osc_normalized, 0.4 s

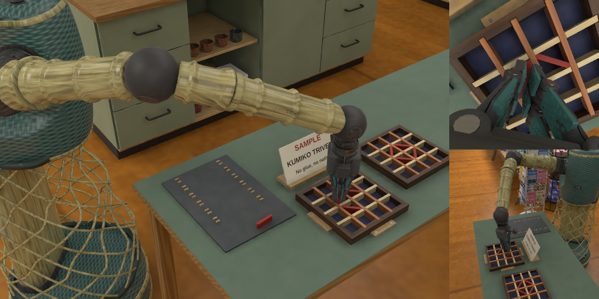R 951 -312 50, 2 10 -99, 99 -12 1, 7. Base. Camera 747 -1398 982, -7 80 -59, 100 7 -3

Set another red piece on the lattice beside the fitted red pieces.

[0.000, -0.014, -0.026, -0.040, -0.005, 0.001, 1.00, 0.000, 0.000, 0.001]
